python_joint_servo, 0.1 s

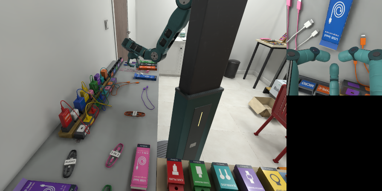R joints -31 21 83 -51 -92 -110, 504 124 116, 10 -18 -98, -66 72 -20, 19, tips 0 -18 136, 15 9 136, -15 9 136. Torso joints 822. Base. Camera -633 549 580, 78 -34 -53, -39 -92 1
arm.servo_j([-0.549, 0.358, 1.455, -0.887, -1.606, -1.913])
arm.gripper.move(0.019)
arm.move_thumb(0.000, -0.018, 0.136)
arm.move_index(0.015, 0.009, 0.136)
arm.move_middle(-0.015, 0.009, 0.136)
torso.move(0.822)
base.move(0.000, 0.000, 0.000)

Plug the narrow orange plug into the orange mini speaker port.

arm.servo_j([-0.619, 0.399, 1.355, -0.856, -1.510, -2.163])
arm.move_index(0.016, 0.008, 0.136)
